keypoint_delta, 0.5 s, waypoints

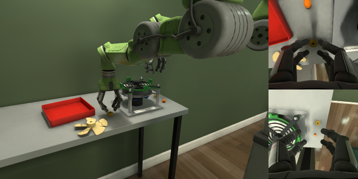R 122 209 963, 0 100 0, 82 1 57, 54, tips 18 -41 147, 18 29 147, -18 30 147, -18 -29 147. L -109 341 734, 0 100 0, 94 0 34, 24, tips 18 20 146, 18 -20 146, -18 -20 146, -18 20 146. Base. Camera 1205, 1 32 95, 100 -2 0

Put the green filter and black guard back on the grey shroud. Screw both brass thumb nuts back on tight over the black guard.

R514532513527500507474499495t500514500i500491500m500489500r500508500 L500500500496500498505500501i500500500m500500500r500500500 B500500500
